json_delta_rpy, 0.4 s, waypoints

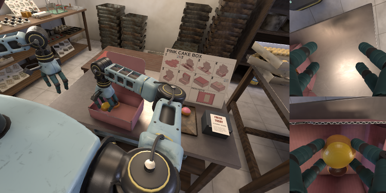R 449 44 930, -1 3 -100, 9 100 3, 38, tips 19 -27 131, 19 27 131, -19 27 131, -19 -27 131. L 419 268 1019, 0 0 -100, 34 94 0, 62, tips 18 39 131, 19 -39 131, -19 -39 131, -19 39 131. Base. Camera -1 -233 1447, 74 14 -66, 25 -97 8

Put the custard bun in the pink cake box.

{"right": {"position": {"x": 0.5, "y": 1.6, "z": -55.1}, "rotation": {"roll": 0.4, "pitch": -0.3, "yaw": 0.1}, "grip": 0.33, "thumb": {"thumb_x": 0.0, "thumb_y": 0.6, "thumb_z": -0.2}, "index": {"index_x": 0.0, "index_y": 0.1, "index_z": 0.0}, "middle": {"middle_x": 0.0, "middle_y": -0.2, "middle_z": 0.0}, "ring": {"ring_x": 0.0, "ring_y": 0.8, "ring_z": -0.1}}, "left": {"position": {"x": 0.0, "y": -0.3, "z": 0.0}, "thumb": {"thumb_x": 0.0, "thumb_y": 0.1, "thumb_z": -0.7}, "index": {"index_x": 0.0, "index_y": -0.9, "index_z": -0.7}, "middle": {"middle_x": 0.0, "middle_y": 0.1, "middle_z": 0.1}, "ring": {"ring_x": 0.0, "ring_y": 0.4, "ring_z": 0.0}}, "base": {"forward": -0.1, "left": 0.2, "turn_left": 0.0}}
